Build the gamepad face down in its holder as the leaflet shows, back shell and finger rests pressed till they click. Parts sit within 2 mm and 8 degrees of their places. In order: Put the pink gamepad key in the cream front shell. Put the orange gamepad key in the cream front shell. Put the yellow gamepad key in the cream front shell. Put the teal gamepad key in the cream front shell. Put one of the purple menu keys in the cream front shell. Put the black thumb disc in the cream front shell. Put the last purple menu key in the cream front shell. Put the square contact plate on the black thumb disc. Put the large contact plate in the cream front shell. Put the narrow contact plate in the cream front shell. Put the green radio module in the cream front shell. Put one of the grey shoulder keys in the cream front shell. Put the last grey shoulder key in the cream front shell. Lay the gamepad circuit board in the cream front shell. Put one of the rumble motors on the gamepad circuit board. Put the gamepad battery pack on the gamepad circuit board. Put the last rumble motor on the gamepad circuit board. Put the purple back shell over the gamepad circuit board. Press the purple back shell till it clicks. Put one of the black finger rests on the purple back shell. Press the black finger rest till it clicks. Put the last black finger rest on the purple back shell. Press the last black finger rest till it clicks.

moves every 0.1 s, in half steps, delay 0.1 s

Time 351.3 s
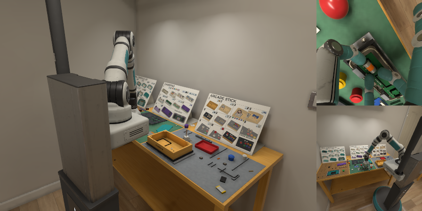C517 R453641568500600500439500580032t500476632i601467638m514521632r486520632l399467638e452492513

R499496497i509497493m501499500l491497493
R499494497i508497493m501499501r500500501l492498493
R501490498i506498495
R501484498l497499497
R501478498l498499498
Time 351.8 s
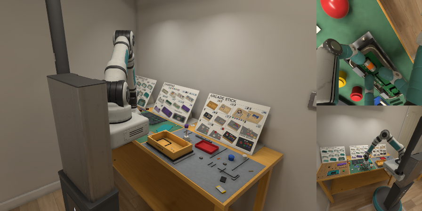C517 R453639568500600500439500580034t500475632i612464630m515520633r485520633l389464631e452491513

R499474497l498499499
R499474497
R501476498
R501480498
hold
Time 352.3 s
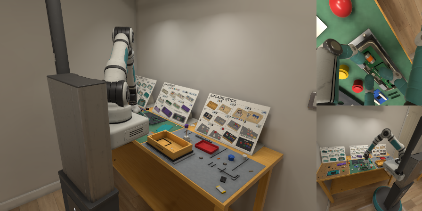C517 R453633568500600500439500580034t500475632i612463630m515520633r485520633l387463629e452487510

hold
hold
hold
R515490489500502500500
R532482480500504500500t500503499i499500501m498497498r502497498l502501501
R554482468500510500500t500501501i500500499m499499500r501499500l500501500
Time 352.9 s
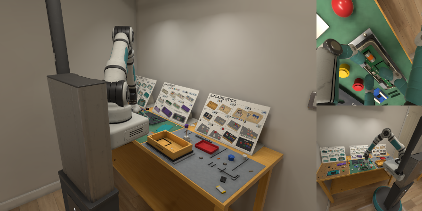C517 R454632568500600500440500580034t500475632i612463630m515520633r485520633l387463629e452486508

R570484459500514500500t500502499i499500500m498498499r502497499l501500500
R584486447500518500500t500506497i497501502m496495497r504495497l503501503
R591486440500522500500t500500501i504499496m499500500r500500501l499499499
R593488436500524500500t500498501i504499496m501501501r499501501
R592492433501526498500i504499497
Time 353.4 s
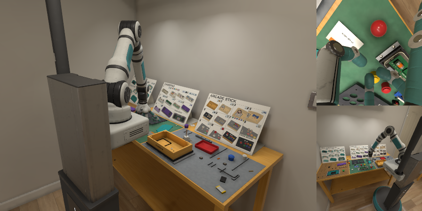C517 R474628556499600500452500588024t500480631i607465634m512516631r489516631l389464631e463480501

R589492430499528497500i504499496m501501501
R587492427498530499500
R586494427500532500500
R583496423500532500500
R580494420499532497500
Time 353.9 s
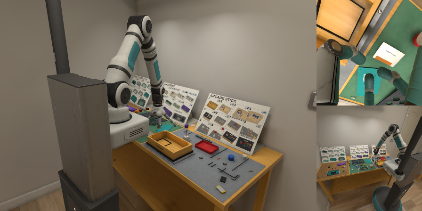C517 R496627540499600500474500597030t500477632i612464630m514518632r487518632l387463629e475476491

R579494417499534497500
R575496416498534499500
R574496413498534499500
R570498412500534500500
R569498409501536498500
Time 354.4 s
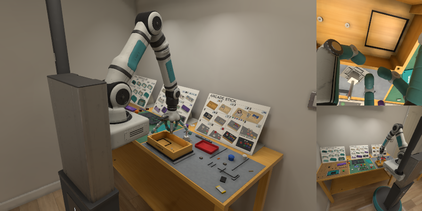C517 R520626515499600500509500600030t500477632i613464629m514518632r487518632l387463629e486474480

R567498408499536497500
R563498407498536499500
R560500405498534499500
R559502403498534499500
R555502401498534499500
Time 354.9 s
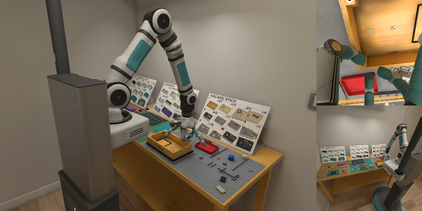C517 R538626490500600501542500591030t500477632i613464629m514518632r487518632l387463629e495473467

R553502401498534499500
R549502399498534499500
R546502398498532499500
R544504397501530498500
R540506395501530498500
